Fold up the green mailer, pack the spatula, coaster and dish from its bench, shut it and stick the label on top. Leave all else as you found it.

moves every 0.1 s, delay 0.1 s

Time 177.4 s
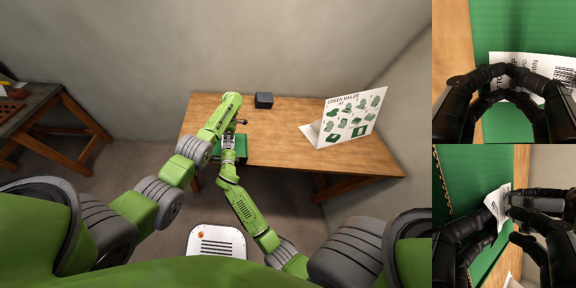C556 R512664357507543590503409542017t518480647i518513645m482513645r482480648e550643236 L515669378502600501492501400000t518506645i518497645m482496644r482505645e479600309

R500499485498500500500i500501500m500501500r500504497
R501499485i500503501m500503501r500503497
R500498483t500497500i500507501m500508501r500500497
R500497481i500507501r500500497
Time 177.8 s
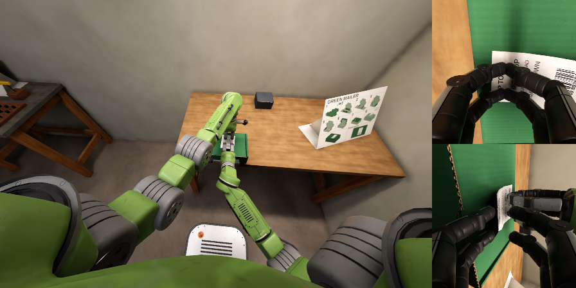C555 R512663353506543590504410543016t519483646i518515646m482514646r482479650e552643234 L515669378502600500492501400000t518506645i518497645m482496644r482505645e479600309

R501498483t500497500r500501496
Rr500499499
hold
hold
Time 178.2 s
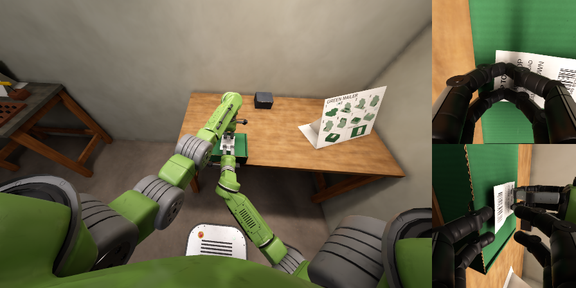C555 R512662349507544590503410544025t519479646i518521647m482520647r482479646e554642232 L514669379502600502492502400000t518506645i518497645m482496645r482505645e479600311

hold
R500501502500500500500
R500500496t500497500i500503500m500503500r500498500 L497516495
R500496483502500500500 L496512492
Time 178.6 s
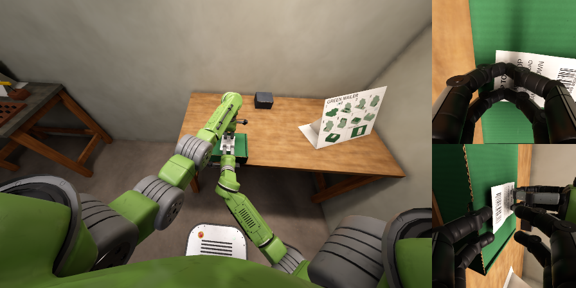C555 R512662349507544590503410543026t519479646i518521647m482521647r482479646e554642232 L515669379502600502492502400000t518506645i518497645m482496645r482505645e479600310

R506492474i500503500m500503500r500497500 L496508487
R521491478499500500500 L495508479
R534490486496500500500 L496508473
R542490494494500500500 L496507471
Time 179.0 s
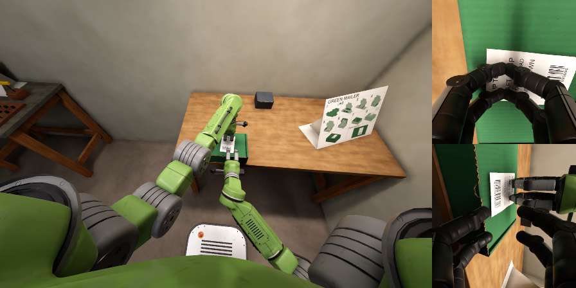C556 R517659339507544590504410544032t519476646i518524647m482524647r482476646e560640224 L514669373502600501492501400000t518506645i518497645m482496645r482505645e478603305

R545491498493500500500t500499500i500501500m500501500r500499500 L496507472
R546492501493501501500 L496507472m500536474
R546492501493501501500 L496507473
R545492501492501500500 L496506473
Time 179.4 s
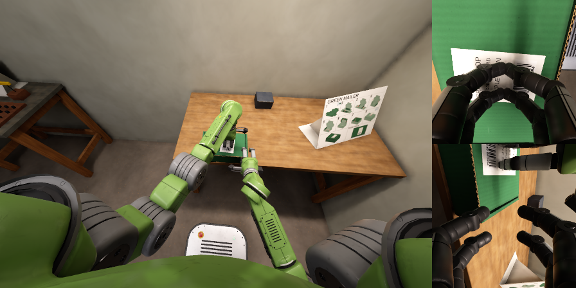C555 R536656339506553585505415553033t519476646i518525647m482525647r482475647e557637215 L513669364502600501492501400000t518505645i518496645m482496645r482505645e475608296

R538492501494500500500 L496506477
R521496500 L498505486
R506499499499500499500
L499505497
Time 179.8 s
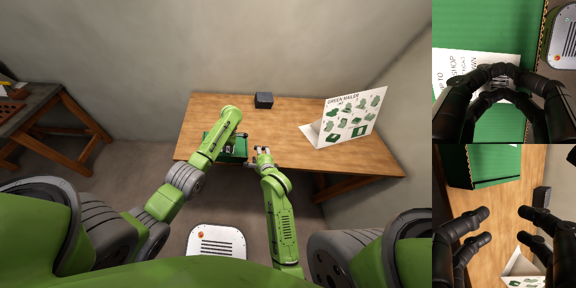C555 R549654339505558581505419558033t519475646i518525647m482525647r482475647e548636214 L512669357502600501492501400000t518505645i518496645m482496645r482505645e473610290

Lt501475484i500536473m500535474r500465474
Lt501481488i500529480m500528481r500472481
L500499499500500500500t500487493i500520488m500519489r500480489
Lt500494497i500510495m500510495r500490495
R500499499 Lt500501499i500500499m500500499r500500499
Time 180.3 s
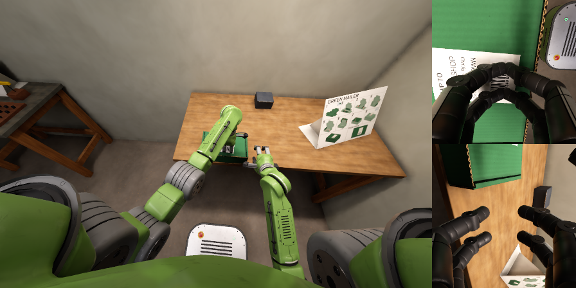C556 R548654339506559581504419558033t519475646i518525647m482525647r482475647e549636214 L512669357502600501492501400000t518506645i518497645m482495645r482505645e473610290

Li500500499m500500499
Lt500500499r500499499
R499500499 L498501499
L497504498
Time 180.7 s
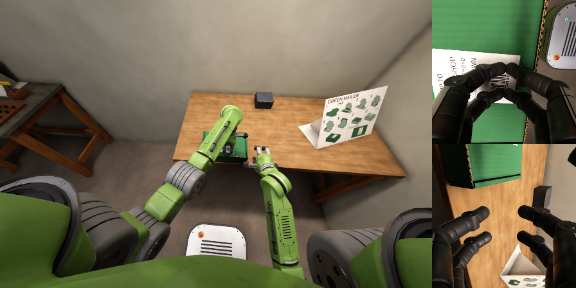C556 R548654339506559581504419558033t519475646i518525647m482525647r482475647e548636214 L513669357502600501492501400000t518509645i518495645m482493645r482507645e473610289

L497498497499499500500t500489495i500515492m500515492r500485492
L497485497t500479488i500528481m500528482r500472482
L492474500500500499500t500506501i500491502m500492502r500508502
L479473502502501498500i500489503r500509503
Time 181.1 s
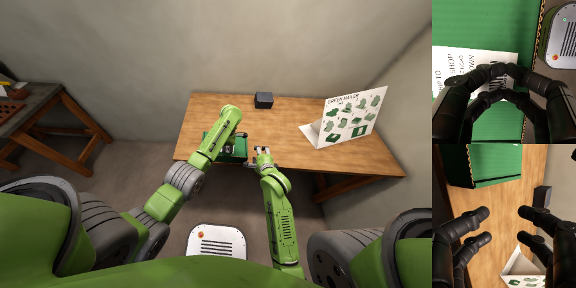C556 R548654339506559581504419558033t519475646i518525647m482525647r482475647e548636214 L512667356502600500493500400000t518507644i518496644m482495644r482505644e472609289

L467479504503500497500t500510502i500487503m500488503r500512503
L458483505503500496500t500506501m500492501r500508501
L454486506503500496500t500505500i500494500m500494500r500506500
L452488506503500497500t500502500i500497500m500498500r500502500
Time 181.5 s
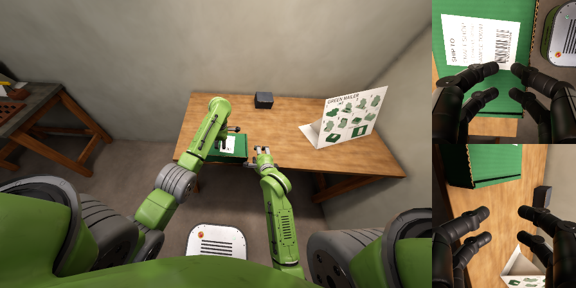C556 R548654339506559581504419558033t519475646i518525647m482525647r482475647e548636214 L500658358506600504492504400015t518516646i518485647m482485646r482516647e466608286

L453488507503500497500t500503500i500496499m500496500r500504500
L454487506504500497500i500498500m500498500r500502500e481504493
L454487506504501497500t500504500i500496500m500496500r500504500e482504494
L453488505504501496500e482502496
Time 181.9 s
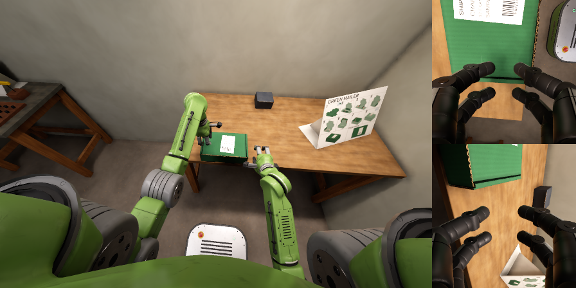C556 R548654339506559581504419558033t519475646i518525647m482525647r482475647e549636214 L481653361511599509493510401022t518519646i518481646m482481646r482519646e457609282

Re500499500 L463489505i500498500e486500499
L481494502
hold
Lt500499500i500501500m500501500r500499500
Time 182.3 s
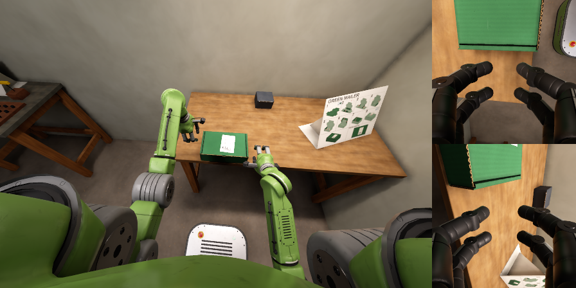C556 R549653339506559581504419558033t519475646i518525647m482525647r482475647e549635214 L467648363515598513492514401028t518522646i518478647m482478646r482522647e452609282

L501500499
hold
hold
hold
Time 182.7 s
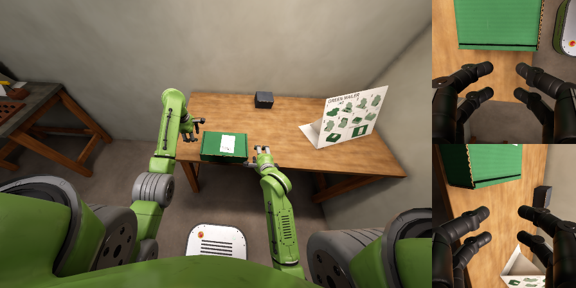C556 R548653339506559581504419558033t519475646i518525647m482525647r482475647e549635214 L467648363515598512492513401026t518521646i518479647m482479646r482521646e451609282

hold
hold
hold
hold
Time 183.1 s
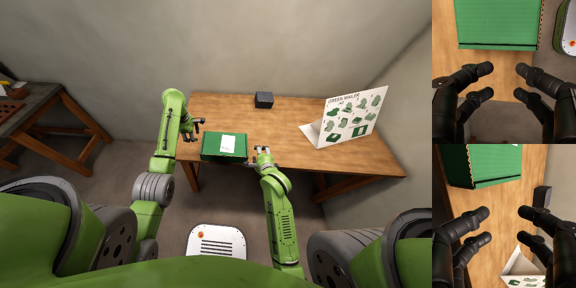C556 R548653339506559581504419558033t519475646i518525647m482525647r482475647e549635214 L467648363515598512492514401026t518521646i518479647m482479646r482521646e452609282

L500499499
hold
hold
hold
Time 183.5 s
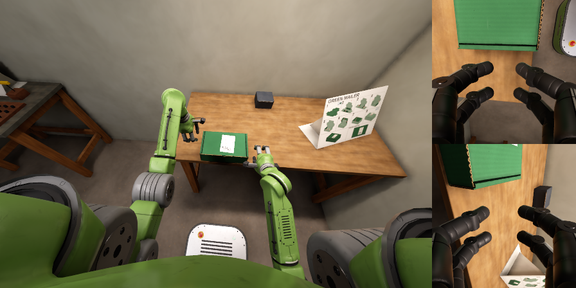C556 R548653339506559581504419558033t519475646i518525647m482525647r482475647e549635214 L467648363515598512492514401026t518521646i518479647m482479646r482521646e452609282

done
